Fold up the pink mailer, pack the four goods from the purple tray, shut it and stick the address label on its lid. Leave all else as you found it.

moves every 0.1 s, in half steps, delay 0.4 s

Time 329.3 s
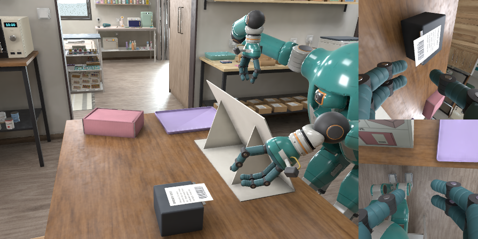C522 R575570543500600500464500593034t500474645i512525647m488525647e577532614 L541597401423562515437423495029t500524646i512478647m488477647e659570380

L475548509495502529500
L470560512492502536500
L467556511492502536500e502568522
L464544510493500530500e492558526
L463534509496500524500e482550528
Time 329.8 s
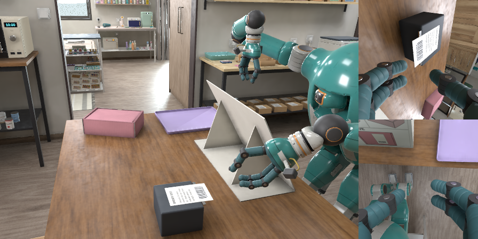C522 R575570543500600500464500593034t500474645i512525647m488525647e577531614 L540597401422560515438421495029t500524646i512478647m488477647e659573380

L462520507498500515500e475532525
L464512503498500508500
L464504503499500506500
L467506504498500504500
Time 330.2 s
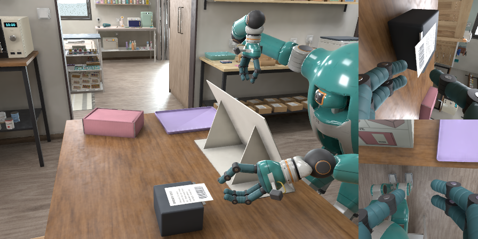C522 R575570543500600500464500593034t500474645i512525647m488525647e577532614 L533609403409540513460408501029t500524646i512477647m488477647e659586385

L479504504
L493502500
hold
hold
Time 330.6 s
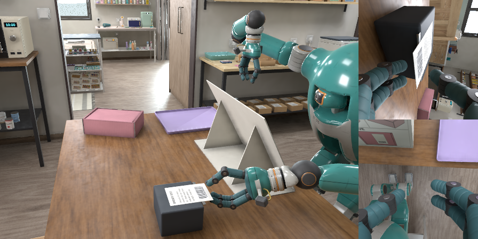C522 R575570543500600500464500593034t500474645i512525647m488525647e577531614 L523613404406530512470405503029t500524646i512477647m488477647e653590389

Lt500496500i500504500m500505500
Lt500495500i500505500
Lt500495500i500505500m500506500
Lt500495500i500505500m500506500
